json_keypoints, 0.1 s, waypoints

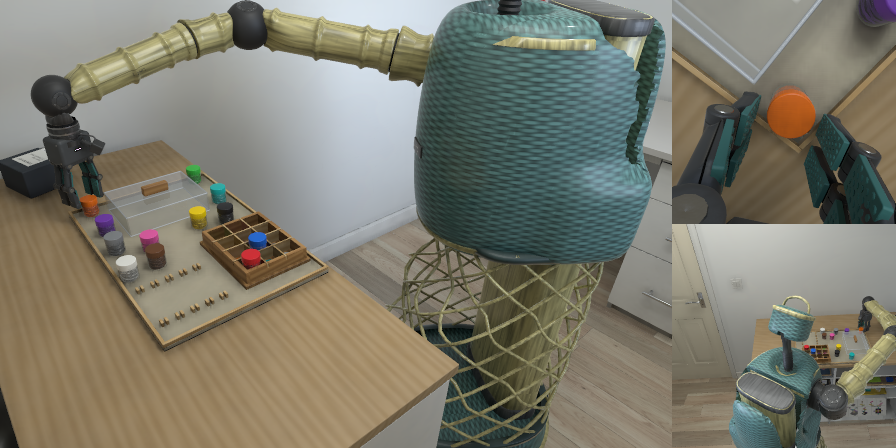R 966 -89 60, 1 0 -100, 54 84 1, 51. Base. Camera 494 992 623, -10 -84 -53, -99 11 2
{"arm": {"points": [965.7, -89.4, 179.6, 947.3, -118.6, 59.4, 985.7, -59.4, 59.9]}, "base": [0.0, 0.0, 0.000]}

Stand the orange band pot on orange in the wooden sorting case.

{"arm": {"points": [966.0, -89.7, 179.5, 953.1, -110.5, 59.3, 980.6, -68.1, 59.6]}}
